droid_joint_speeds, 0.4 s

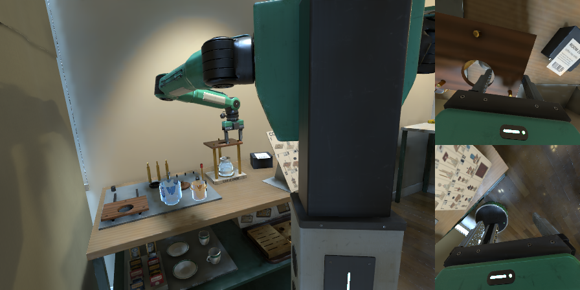R joints 123 69 -107 116 -73 98 -134, 480 -369 471, 0 0 -100, 0 -100 0, 110. L joints 83 46 -100 91 85 -75 78, 625 283 195, 0 0 -100, 53 -85 0, 70. Torso joints 741. Base. Camera -578 164 461, 96 17 -22, 16 -98 -7

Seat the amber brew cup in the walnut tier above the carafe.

[0.00, 0.00, 0.00, 0.00, 0.00, 0.00, 0.00, 0.00, 0.04, 0.01, 0.03, 0.03, 0.03, -0.07, 0.00, 0.37, 0.000, 0.000, 0.000, 0.000]
